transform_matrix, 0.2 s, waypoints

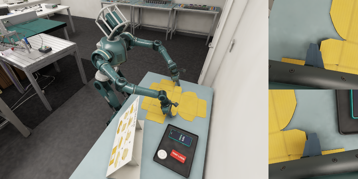R 704 -286 30, 43 4 -90, 9 -100 0, 0. L 664 119 31, 44 4 -90, 10 -100 0, 0. Base. Camera 781 -1046 926, -35 67 -66, 89 45 -1
right matrix: 0.896 0.089 0.434 0.704 0.079 -0.996 0.041 -0.286 0.436 -0.002 -0.900 0.030; gripper: 0.000
left matrix: 0.893 0.096 0.439 0.664 0.087 -0.995 0.041 0.119 0.441 0.001 -0.898 0.031; gripper: 0.000
base: 0.000 0.000 0.000

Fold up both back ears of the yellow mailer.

right matrix: 0.896 0.089 0.435 0.703 0.080 -0.996 0.040 -0.277 0.437 -0.002 -0.899 0.025
left matrix: 0.893 0.096 0.439 0.665 0.087 -0.995 0.041 0.110 0.441 0.001 -0.897 0.026
